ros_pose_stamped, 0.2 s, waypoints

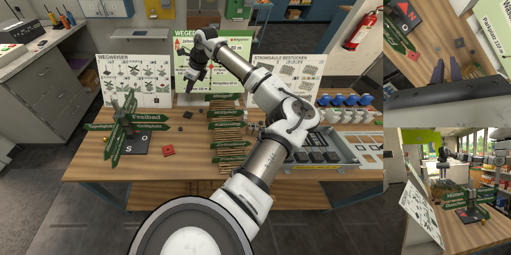R 820 0 1057, 11 25 -96, 92 -40 0, 15. Base. Camera 247 -1 1463, 65 -1 -76, -2 -100 0
pose: {position: {x: 0.8201, y: -0.0001, z: 1.0570}, orientation: {x: -0.829, y: -0.541, z: -0.117, w: 0.075}}
gripper: {position: 0.0152}
base: {forward: 0.0000, left: 0.0000, turn_left: 0.000}

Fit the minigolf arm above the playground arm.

pose: {position: {x: 0.8488, y: -0.0527, z: 1.0450}, orientation: {x: -0.771, y: -0.622, z: -0.106, w: 0.083}}
